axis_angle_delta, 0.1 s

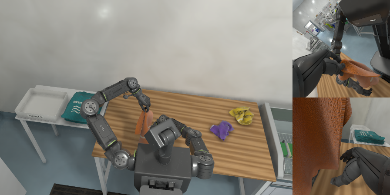R 475 90 149, -56 17 -81, 29 96 0, 59, tips 13 3 104, 18 75 106, 3 75 105, -11 75 102, -24 77 91. L 443 113 507, 0 0 -100, 35 94 0, 0, tips 20 -50 100, 16 -61 105, 4 -33 102, -11 -45 102, -24 -47 92. Base. Camera -552 45 1651, 69 4 -72, 9 -100 3

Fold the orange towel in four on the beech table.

right position: -1.2 0.5 -1.3; gripper: 5.9; index: 0.0 -0.1 0.0; middle: 0.0 0.0 0.0; ring: 0.0 0.0 0.0; little: 0.0 0.0 0.0
left position: 0.0 0.0 0.0; thumb: -0.3 -1.7 -1.2; index: 0.1 1.7 -0.4; middle: 0.0 0.1 -0.1; ring: 0.0 -0.1 0.0; little: 0.0 0.0 0.0
base: 0.0 0.0 0.0
